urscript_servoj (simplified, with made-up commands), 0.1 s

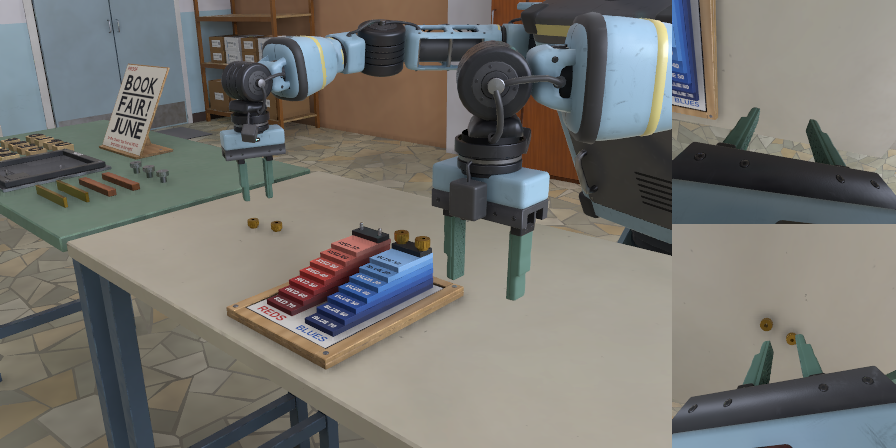R joints 120 27 -107 46 -77 84 -67, 665 -320 76, -1 -1 -100, 100 -9 -1, 33. L joints 124 42 -98 75 97 -90 52, 600 311 136, 0 -1 -100, -33 94 -1, 66. Torso joints 425. Base. Camera 994 852 434, -36 -87 -33, -92 40 -5
right: servoj([2.0878, 0.4791, -1.8610, 0.8089, -1.3520, 1.4584, -1.1718])
right: rq_move(179)
left: servoj([2.1653, 0.7296, -1.7076, 1.3006, 1.6984, -1.5695, 0.9020])
left: rq_move(102)
set_torso([0.425])
set_base([0.000, 0.000, 0.0000])

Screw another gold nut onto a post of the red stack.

right: servoj([2.0338, 0.4628, -1.8515, 0.7005, -1.3599, 1.4331, -1.3885])
left: servoj([2.1660, 0.7303, -1.7073, 1.3018, 1.6985, -1.5700, 0.9024])
